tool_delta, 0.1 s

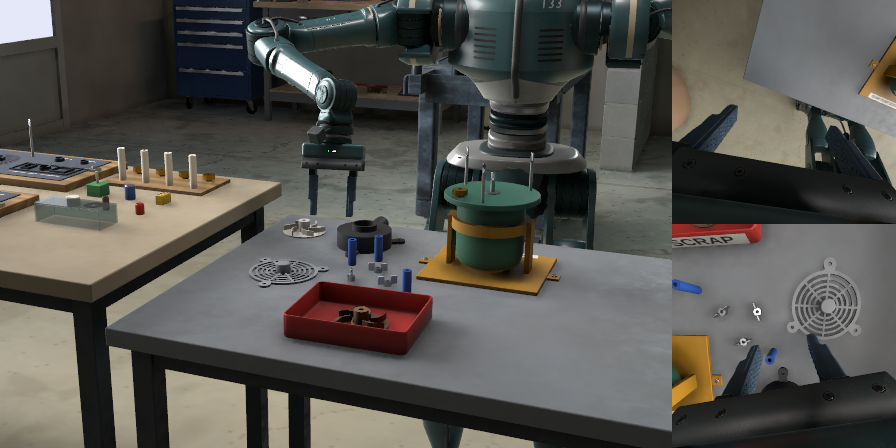R -7 484 1675, -4 97 -25, -99 0 16, 56. L 684 289 1665, 0 100 0, -97 0 24, 110. Base. Camera 599, 0 29 96, 100 0 0

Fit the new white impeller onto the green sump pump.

R449519487501493499500 L500500500 B500500500
